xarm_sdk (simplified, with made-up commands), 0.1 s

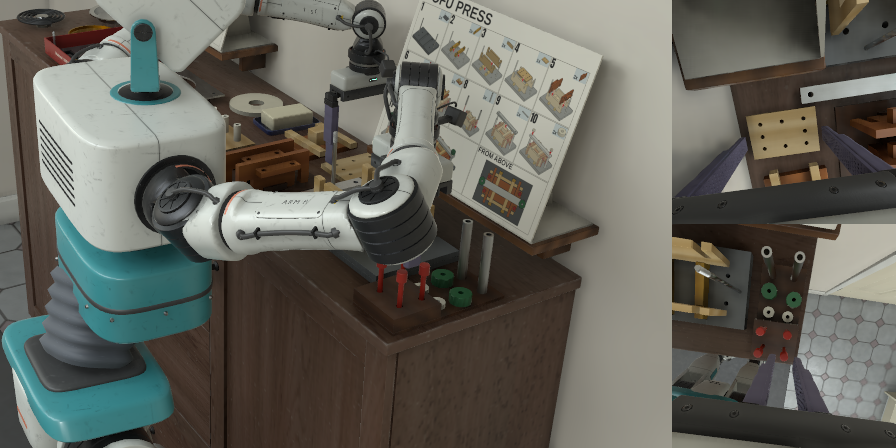R 361 -269 122, 0 0 -100, 9 -100 0, 30. L 580 233 41, 0 0 -100, -100 -9 0, 128. Base. Camera -438 -1458 913, 44 77 -46, 88 -48 5
right.set_servo_cartesian([360.9, -268.5, 122.3, 179.9, 0.2, 5.4])
right.set_gripper_position(201)
left.set_servo_cartesian([579.5, 232.5, 40.9, -179.9, -0.2, -84.8])
left.set_gripper_position(849)
base.move(0.0, 0.0, 0.0)

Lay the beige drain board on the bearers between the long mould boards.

right.set_servo_cartesian([360.9, -268.5, 122.1, 179.9, 0.2, 5.4])
left.set_servo_cartesian([577.5, 231.7, 28.9, -176.7, 0.0, -84.8])
left.set_gripper_position(850)
base.move(-0.1, 0.1, 0.0)
